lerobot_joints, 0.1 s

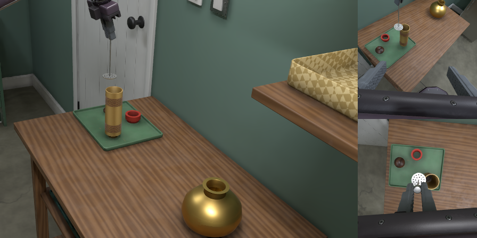R joints 126 36 -117 84 -77 16 -38, 608 -232 372, 29 -3 -96, -9 -100 0, 12. L joints 99 56 -62 125 -66 22 -68, 417 27 468, 20 -71 -68, -91 -39 13, 110. Torso joints 720. Base. Camera -323 -1287 837, 69 54 -48, 65 -75 10
{"right_j1.pos": 126.2, "right_j2.pos": 35.8, "right_j3.pos": -117.4, "right_j4.pos": 84.5, "right_j5.pos": -76.6, "right_j6.pos": 15.7, "right_j7.pos": -38.1, "right_grip.pos": 11, "left_j1.pos": 98.7, "left_j2.pos": 55.7, "left_j3.pos": -62.3, "left_j4.pos": 125.0, "left_j5.pos": -65.7, "left_j6.pos": 22.1, "left_j7.pos": -68.1, "left_grip.pos": 100, "t1.pos": 719.9, "forward.pos": 0.0, "left.pos": 0.0, "turn_left.pos": 0.0}

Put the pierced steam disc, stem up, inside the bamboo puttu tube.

{"right_j1.pos": 128.2, "right_j2.pos": 37.7, "right_j3.pos": -120.2, "right_j4.pos": 86.6, "right_j5.pos": -74.9, "right_j6.pos": 16.3, "right_j7.pos": -38.2, "right_grip.pos": 0, "left_j1.pos": 98.7, "left_j2.pos": 55.7, "left_j3.pos": -62.3, "left_j4.pos": 125.0, "left_j5.pos": -65.6, "left_j6.pos": 22.0, "left_j7.pos": -68.0, "left_grip.pos": 100, "t1.pos": 720.3, "forward.pos": 0.0, "left.pos": -0.1, "turn_left.pos": 0.0}
